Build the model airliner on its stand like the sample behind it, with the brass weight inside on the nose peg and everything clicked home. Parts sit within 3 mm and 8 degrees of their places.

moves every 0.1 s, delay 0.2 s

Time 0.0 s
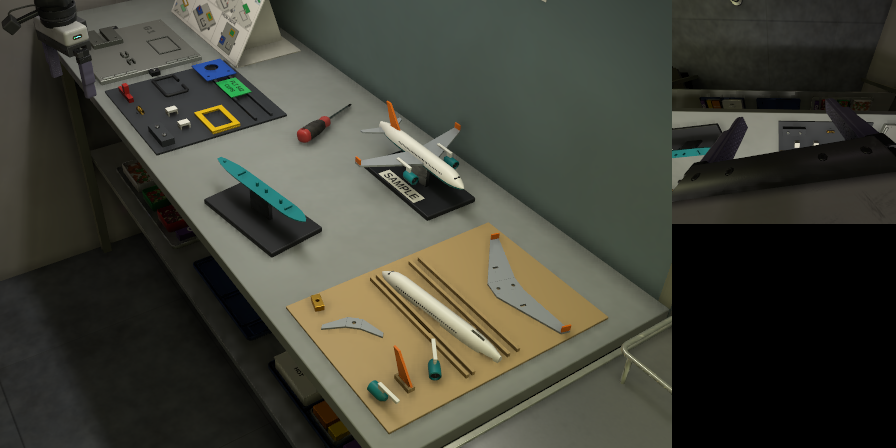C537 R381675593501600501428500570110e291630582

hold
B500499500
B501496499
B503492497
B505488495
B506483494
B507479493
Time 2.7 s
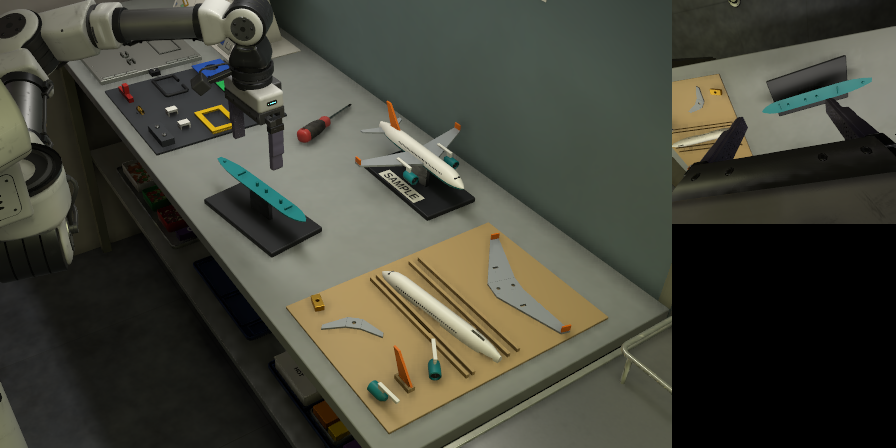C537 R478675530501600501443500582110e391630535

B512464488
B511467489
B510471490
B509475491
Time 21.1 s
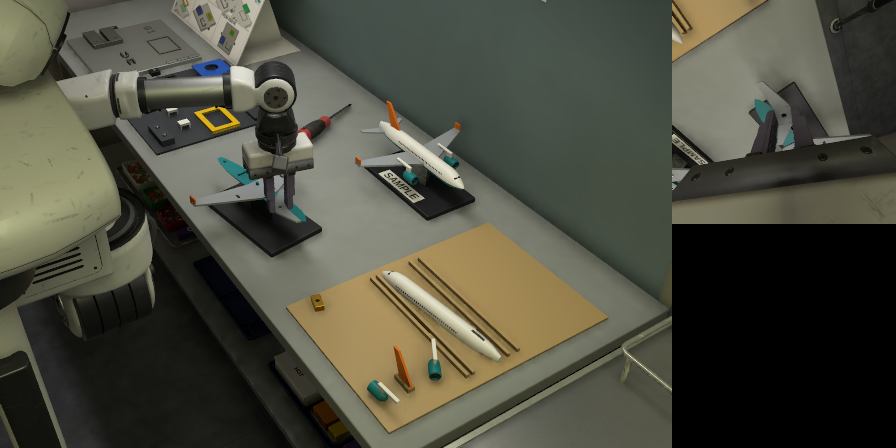C537 R480700532500600500411500455021e392644510

R479495533501460500500
R479496532501461500500
R479496532500461501500
R479497532500461500500
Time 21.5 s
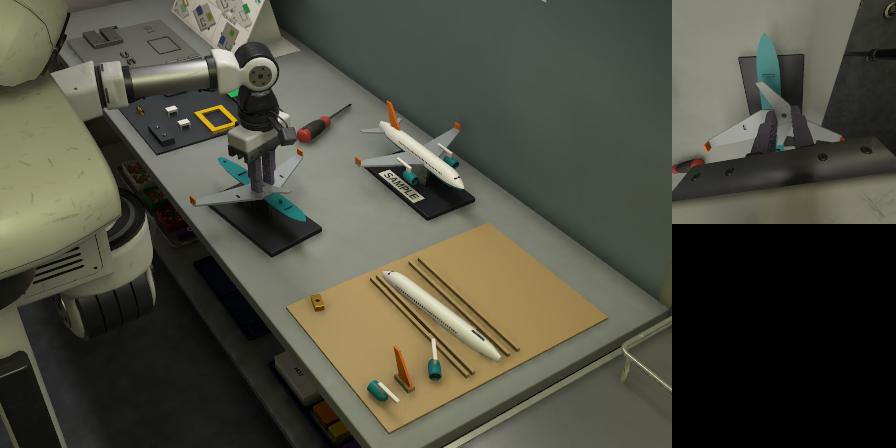C537 R472698545500600500449500414021e389641508

R479497533501460500500
R479498532501460501500
R479499532500461501500e504499502
R480500531500462500500e504502503
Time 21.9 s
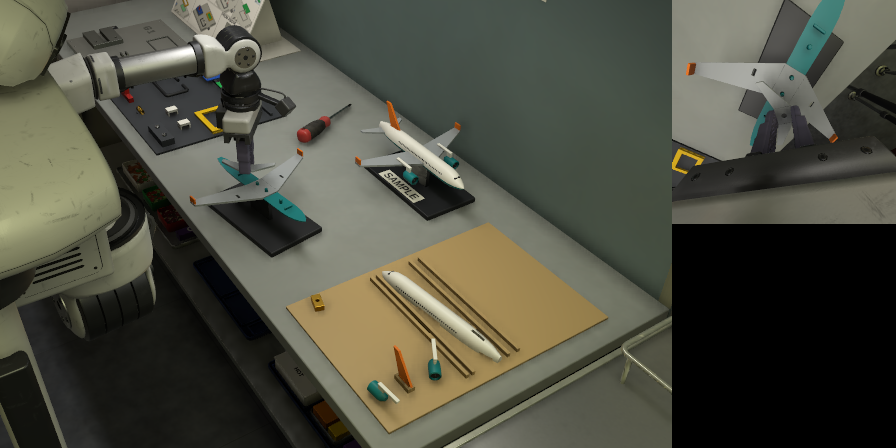C537 R463697558500600500502500400021e389639507

R481502529501465500500
R484504524501470501500
R489508517500478501500
R494513510500487500500
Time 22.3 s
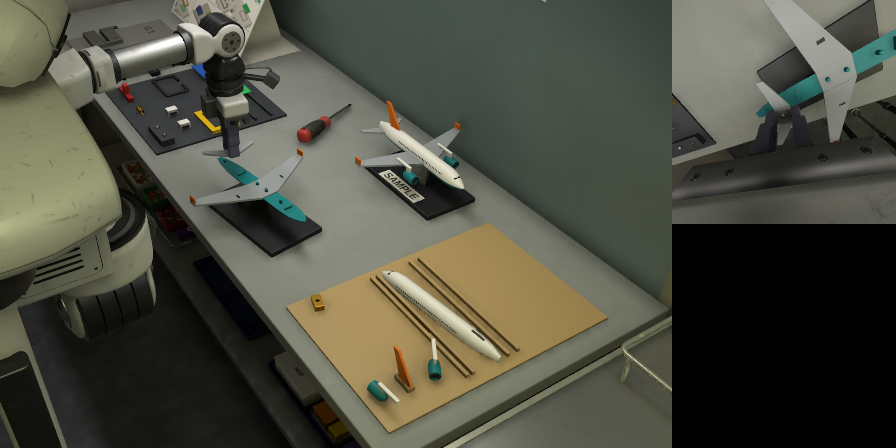C537 R456697571500600500551500414021e390640508

R497513505500494500500
R499508502
hold
hold
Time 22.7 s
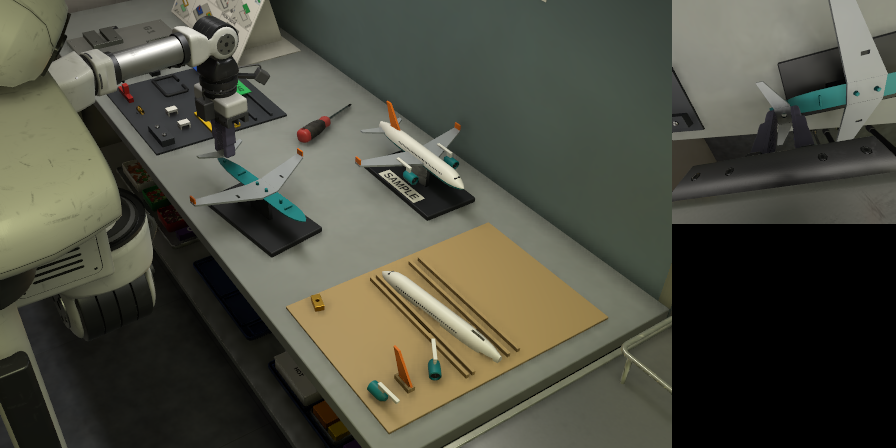C537 R453701574500600500565500424021e391642509

hold
R499501500502500500500
R499503500503500499500
R499505500
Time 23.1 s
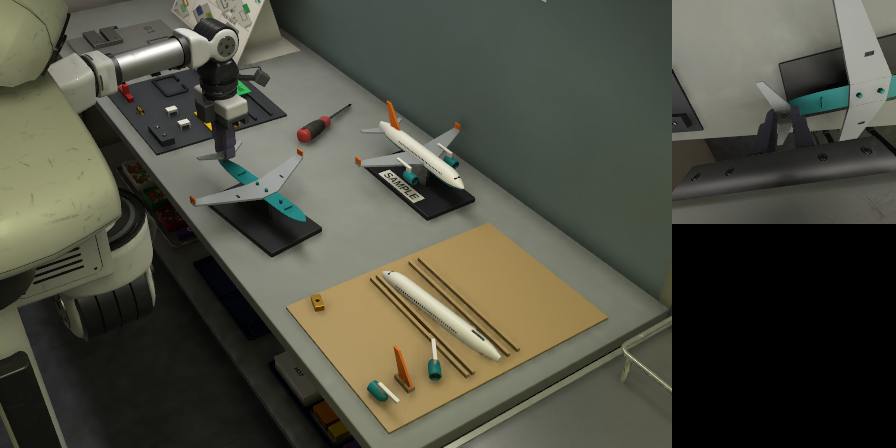C537 R453702574500600501564501424021e391642509

R500507500
R500507500
R500506500
R500504500
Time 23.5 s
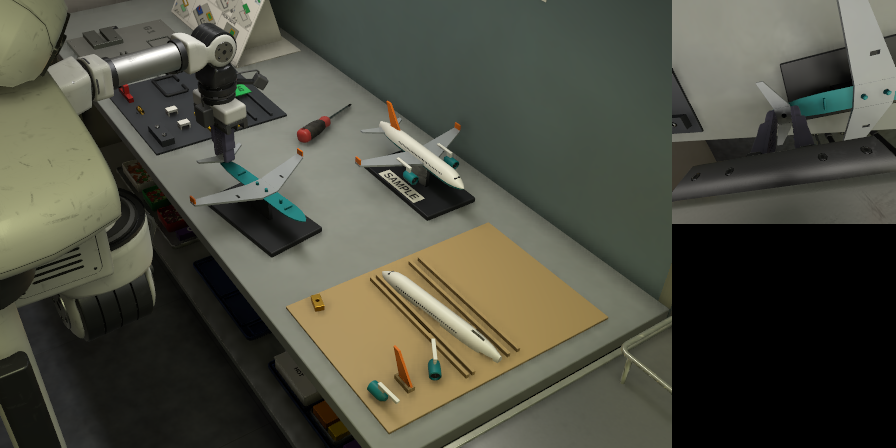C537 R453704575501600502564501424021e389643508

R500504500
hold
hold
hold
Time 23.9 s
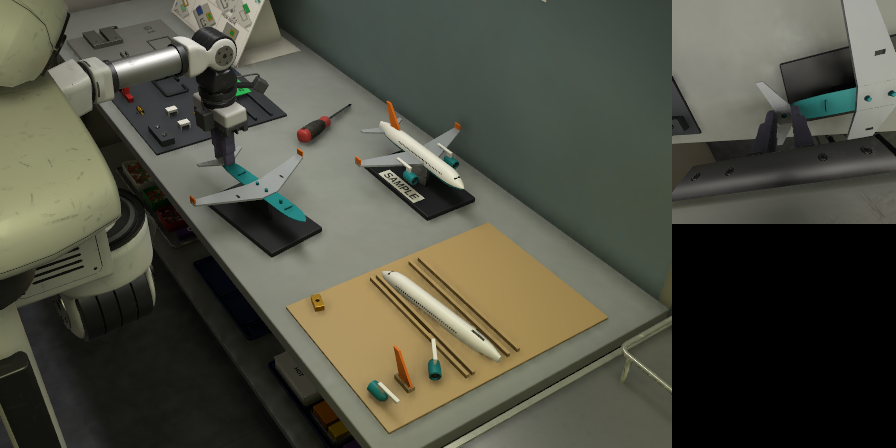C537 R453706574501600502564501424021e389643508

R500500500500500500513
hold
hold
hold
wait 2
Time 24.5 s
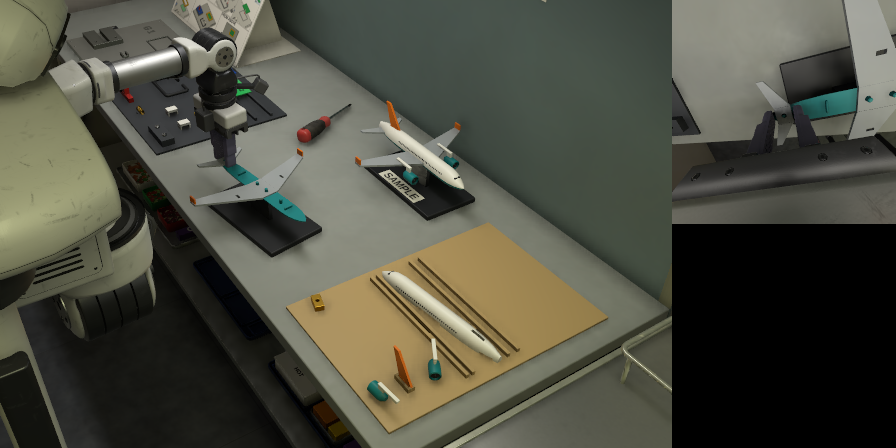C537 R453706574501600502564501424034e389643508

R501499500
R501492499
R502484496500498500500
R507483486500494500500
R514487475500490501500
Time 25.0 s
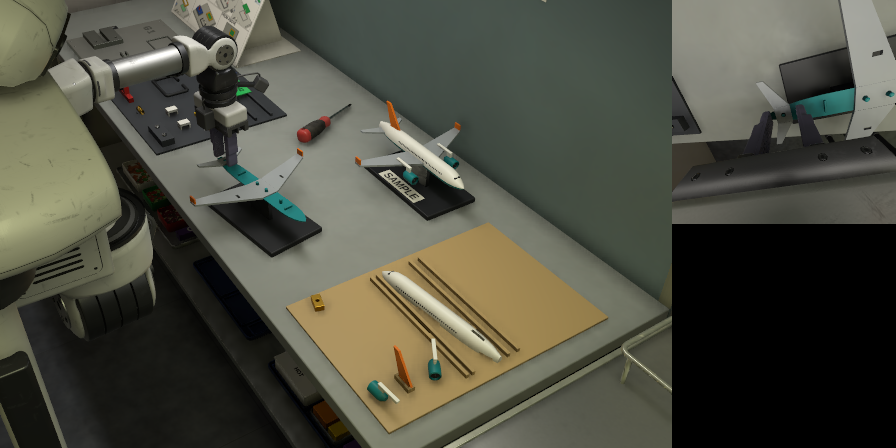C537 R453703574501600502565501424034e389642508

R521492463500486501500
R525495456500483500500
R527498451499481500500
R528500450499481500500
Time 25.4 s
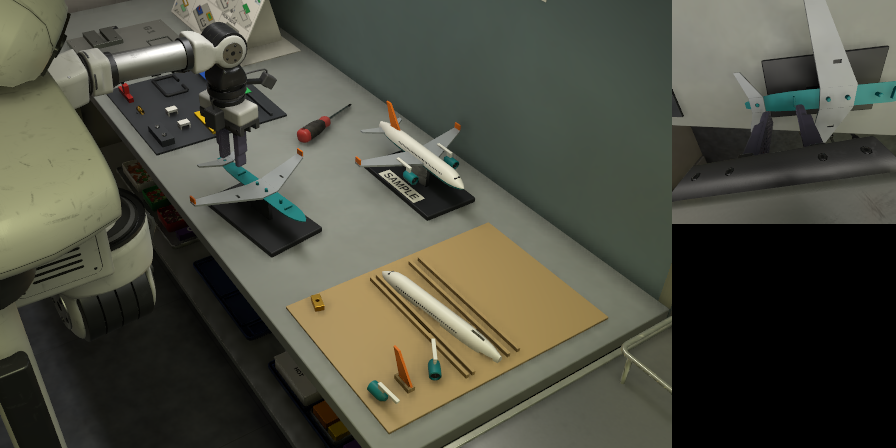C537 R461699561500600503578502437034e388637505

R528502450499481500500
R528503450499480500500
R528504450499480500500
R528504450499480500500e511494504
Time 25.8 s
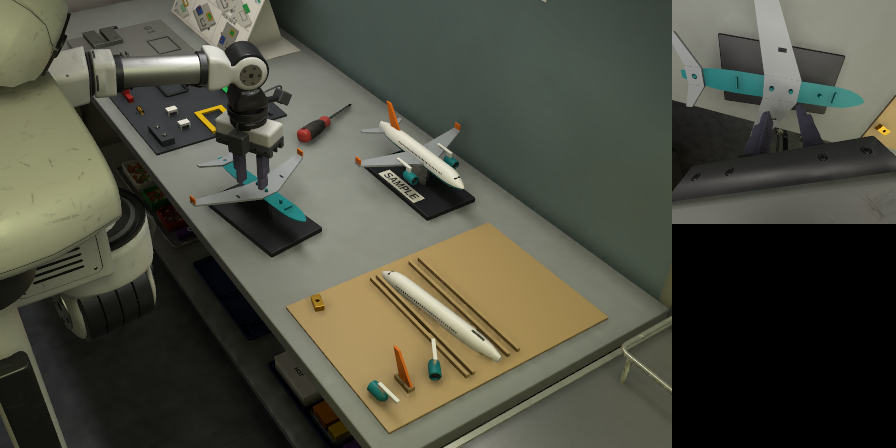C537 R472700540499600502592501460034e389631504

R528505450500481500500e510507509
R528506451500480500500e514510512
R528508451499480500500
R528509451499480499500
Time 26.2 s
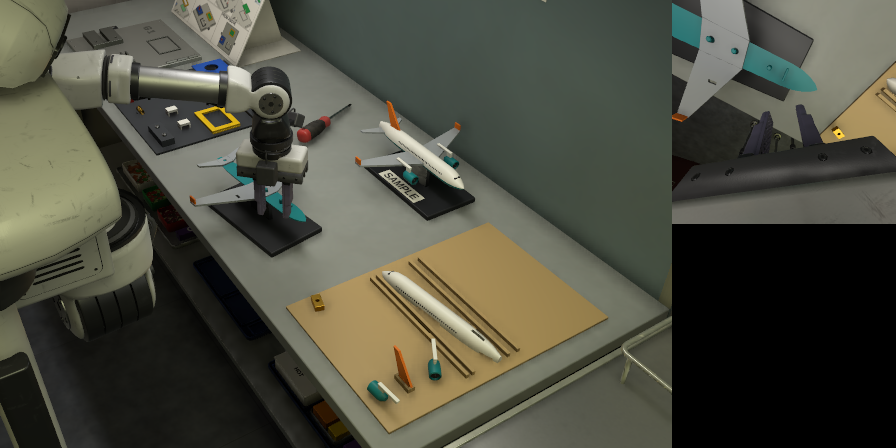C537 R483702520499600502599501486034e394632507

R527510451499481499500
R526511453500482500500e530504514
R523513460500484500500e530515516
R519514467500487500500e526516514
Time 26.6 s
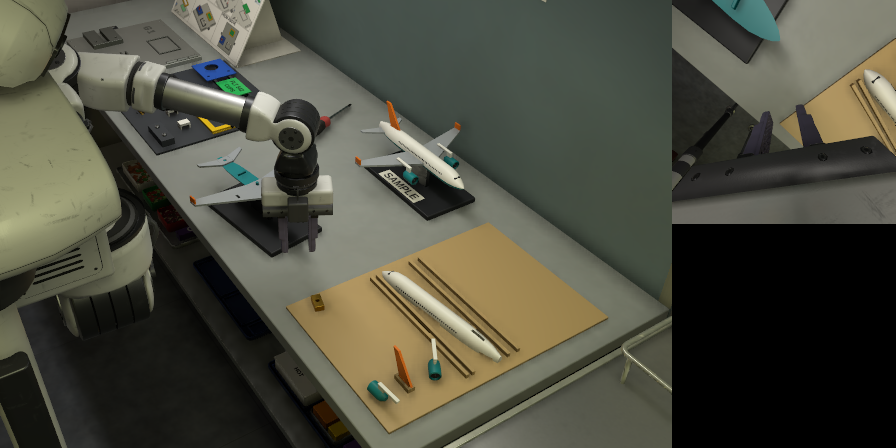C537 R493706500500600501599500512034e405630512

R511516479499491500500e518509508
R506516489
R502511497500498499500
hold
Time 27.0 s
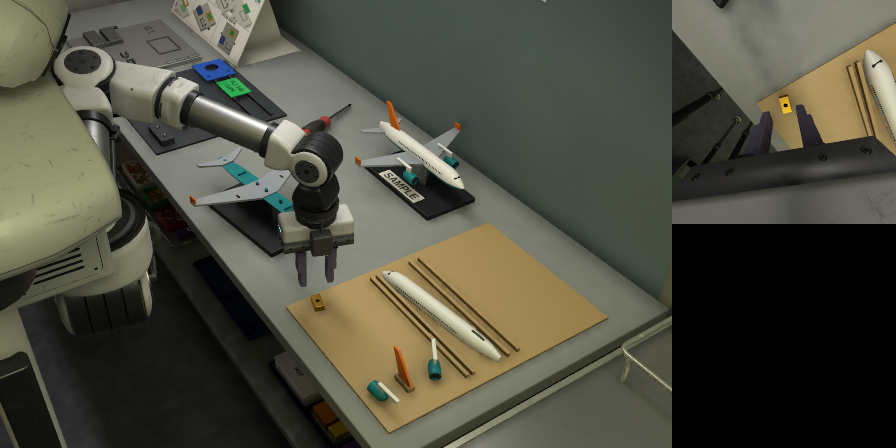C537 R499712491500600500597500525034e414635516

R500500500500500500500
hold
hold
R500508500500499500500
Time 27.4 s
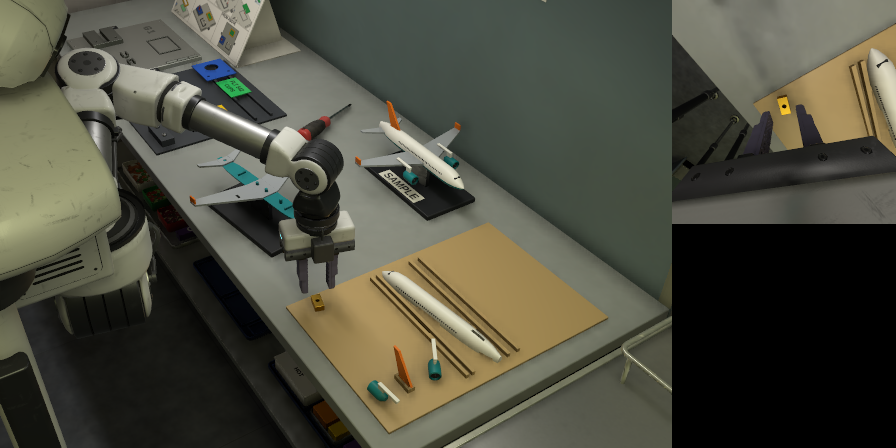C537 R499713490500600500597500525034e414635516

R500515499500498500500
R500519499500498500500
R501517500
R500513500
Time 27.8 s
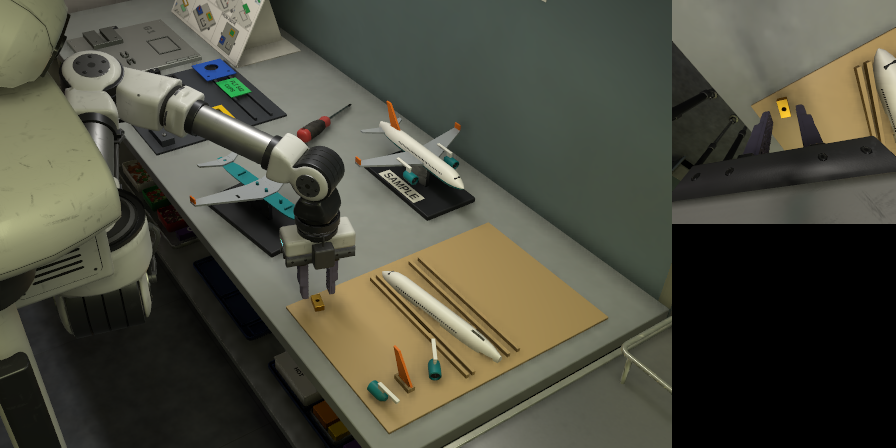C537 R499718490500600500596500527034e415637517

R500508500
hold
hold
hold
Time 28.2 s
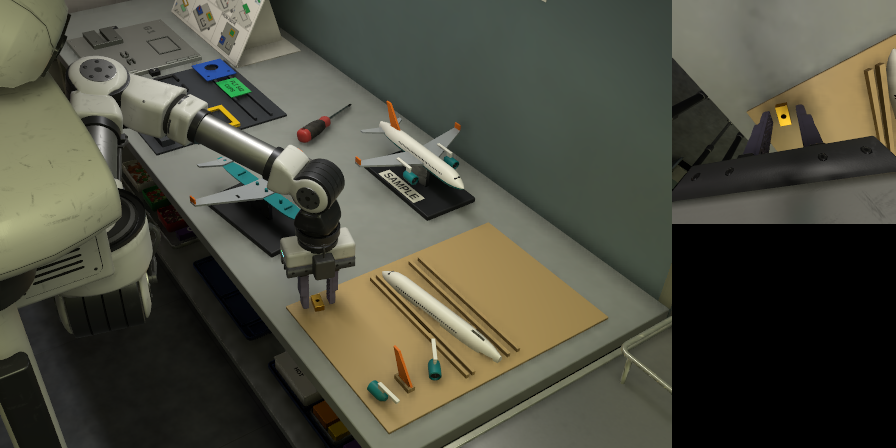C537 R499721490500600500596500528034e416639517

R500500500500500500466
hold
hold
hold
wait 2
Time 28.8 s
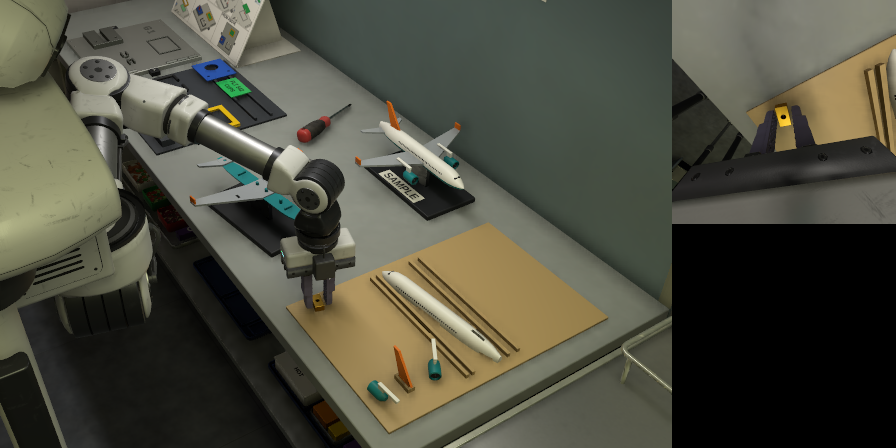C537 R499721490500600500596500528015e416639517

R500495500
R500488500
R498480507500498500500
R494476517500496500500
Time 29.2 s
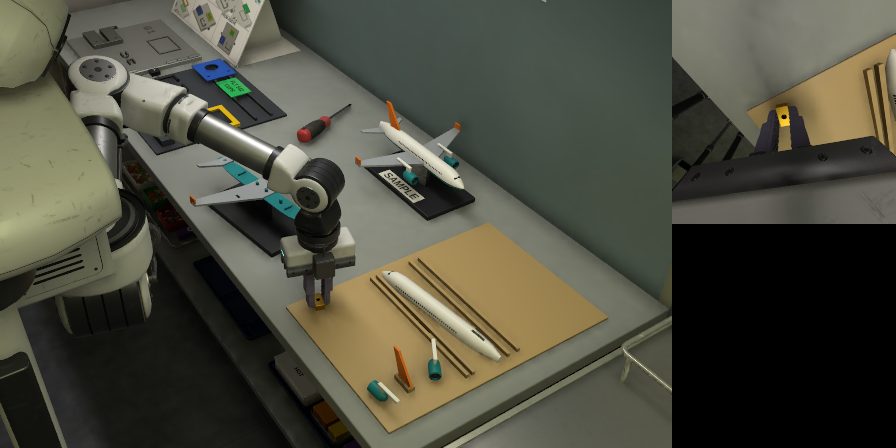C537 R499719490500600500596500528015e416638517

R489474529500493500500
R486473538500491500500
R484474544500489500500
R484476547500488500500e477495490
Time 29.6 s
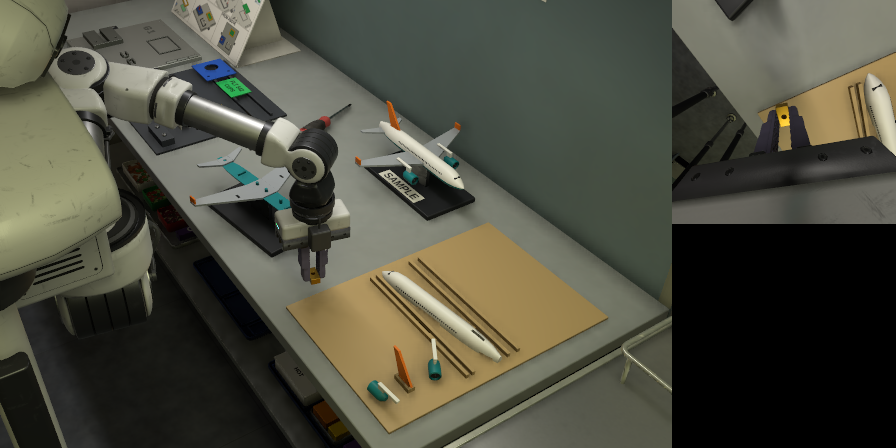C537 R496709500500600500593500536015e407633514

R483479548500488500500e481498492
R483481549500488500500
R483483548500489500500
R484485547500489501500
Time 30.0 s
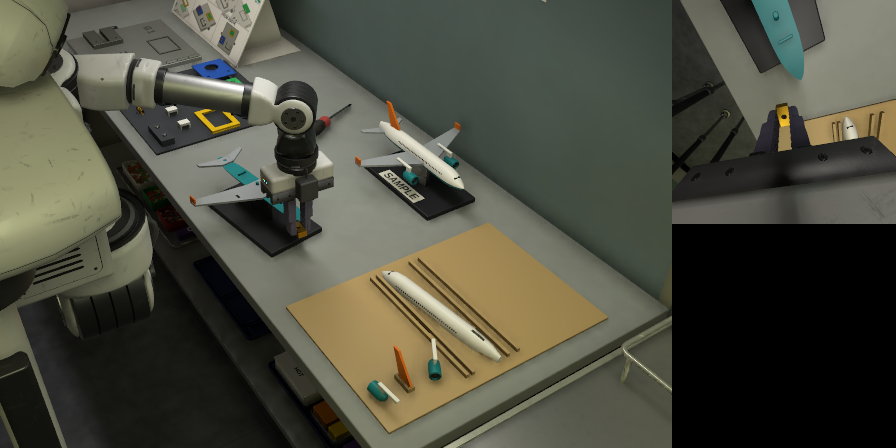C537 R489700520500600500586500551015e399632510

R485490542500490501500
R487497535501491500500
R491504524501494500500
R496511513501497500500
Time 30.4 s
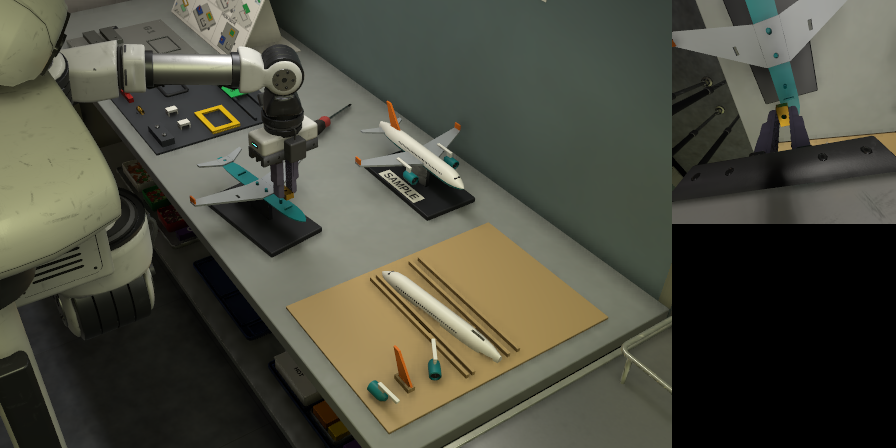C537 R483696537500600499578500562015e397631509

R499513504
hold
hold
hold
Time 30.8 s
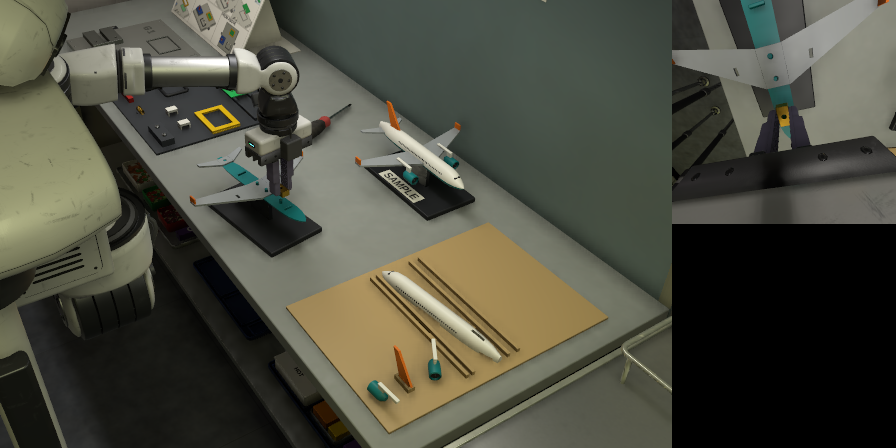C537 R482700540500600500577500564015e397633509

hold
R500502500
R500503500499499500500
R500505500
R500506500
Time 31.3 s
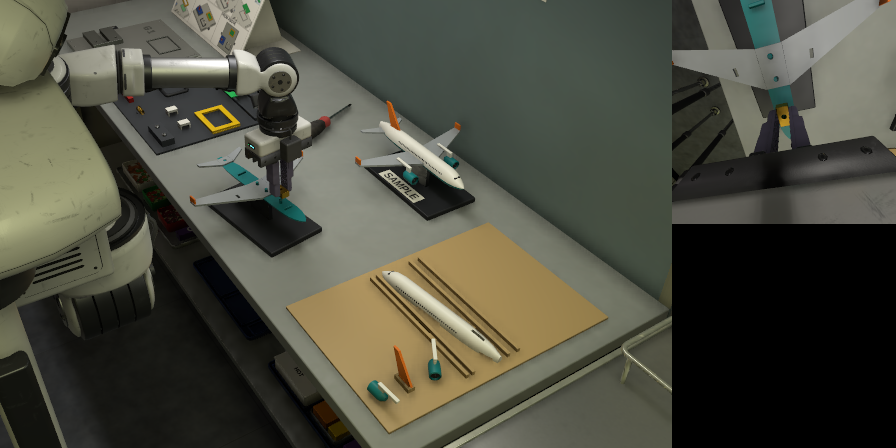C537 R482700540500600500576500565015e397633509

R500506500
R500505500
R500504500
R500504500
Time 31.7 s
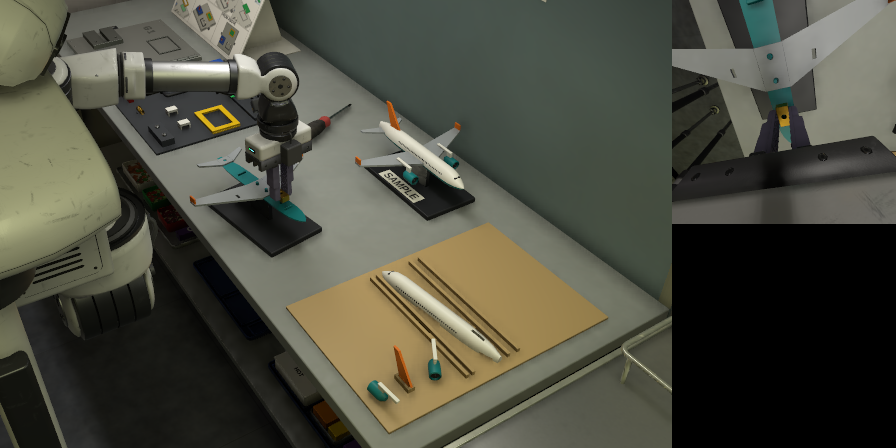C537 R482703540500600499576500565015e397634510

R500504500
R500504500
R500504500
R500503500
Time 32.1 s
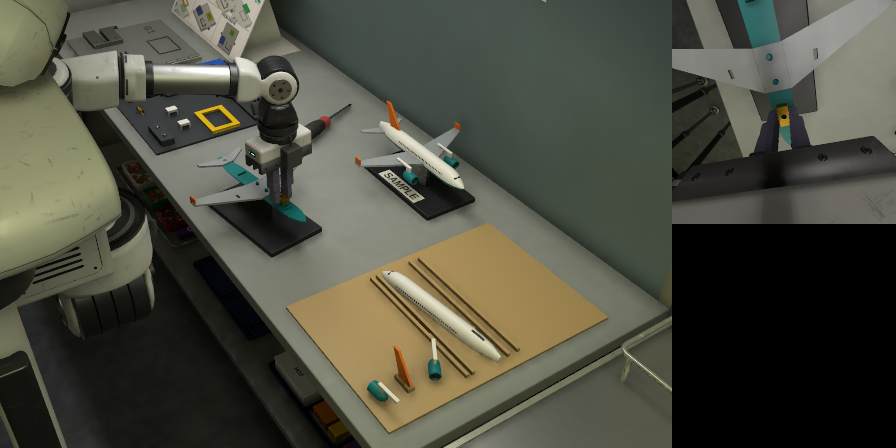C537 R482704540500600499576500565015e397635510

R500502500
hold
hold
hold
R500500500500500500524
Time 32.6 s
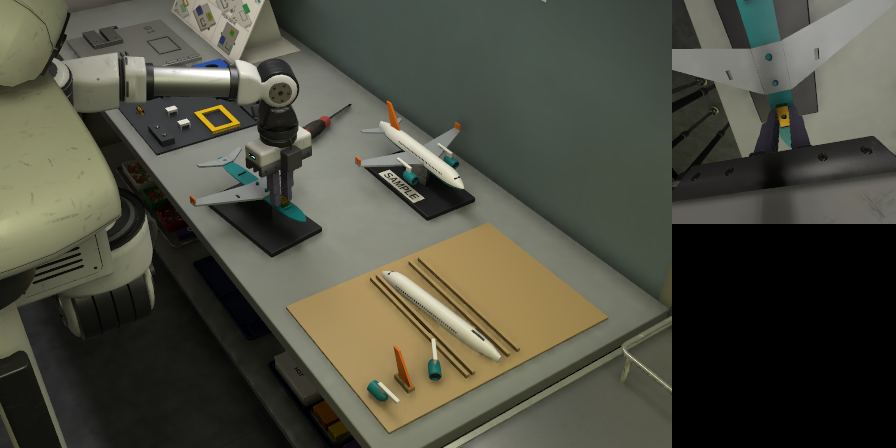C537 R482705540500600499576500565015e397635510

hold
hold
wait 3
R500495500
R500486500
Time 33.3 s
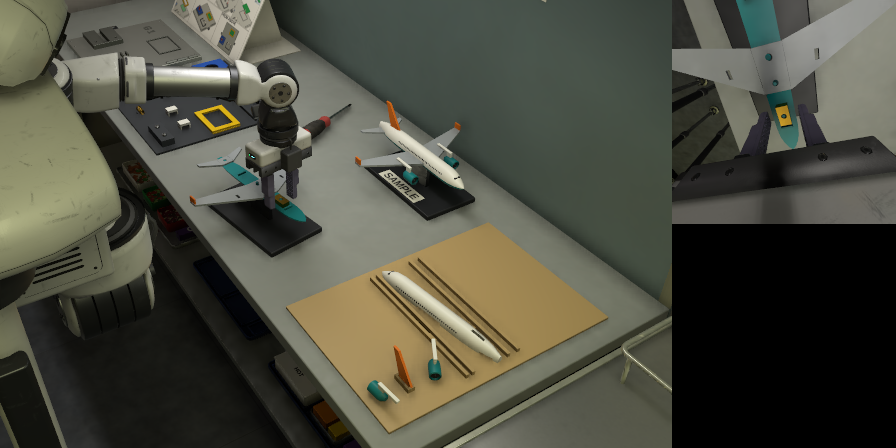C537 R482705540500600499576500565039e397635510

R506480496
R516482488
R528488479500501500500
R539494471e527496509
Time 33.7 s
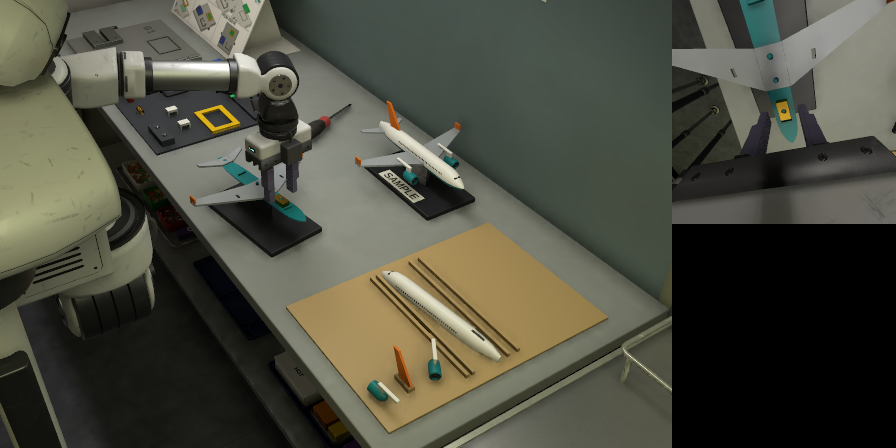C537 R483700539500600499576500565039e399632510

R545498466e534497511
R547501464e538497511
R547503464501501500500e542497510
R547505464e545500509
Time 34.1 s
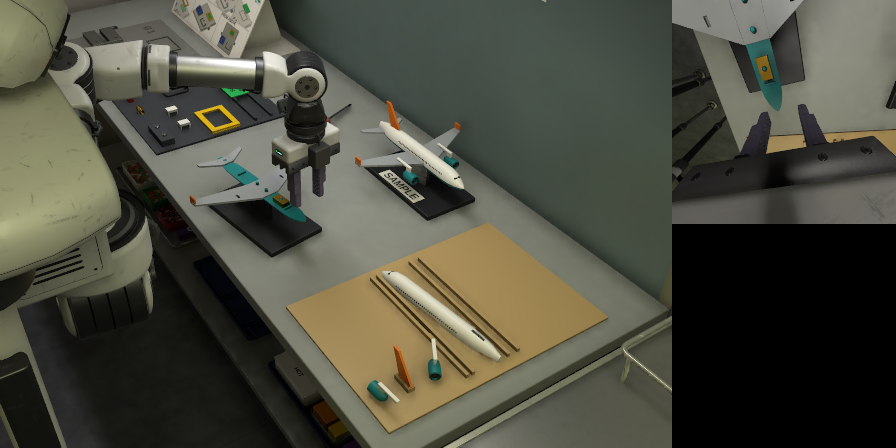C537 R499697527500600499577500564039e411630514

R547506464500501500500
R547508465
R546510465500501500500
R546512466
